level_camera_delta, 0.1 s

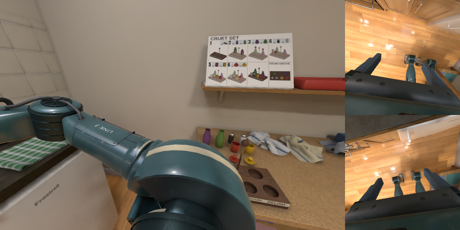R -450 279 13, 0 100 0, 18 0 98, 110. L -411 278 -342, 0 100 0, 18 0 98, 110. Base. Head -80 23. Camera 503, 0 39 92, 100 0 0

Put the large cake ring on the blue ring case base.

R500477500 L500476500
